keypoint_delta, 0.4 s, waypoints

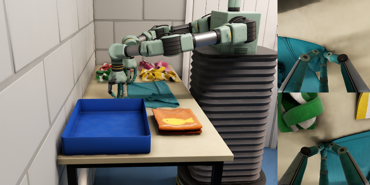R -54 489 1689, 0 100 0, 80 0 -60, 1, tips 0 -7 148, 8 5 147, -8 5 147. L -104 488 1377, 0 100 0, -94 0 -34, 0, tips 0 7 146, 9 -4 146, -5 -3 146. Base. Camera 506, 0 31 95, 100 -1 0

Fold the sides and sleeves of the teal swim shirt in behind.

R504494501458499527541499474t500536472i461477460m539477458 L512482502454499484546499515t500468475i460522460m536521460 B500500500
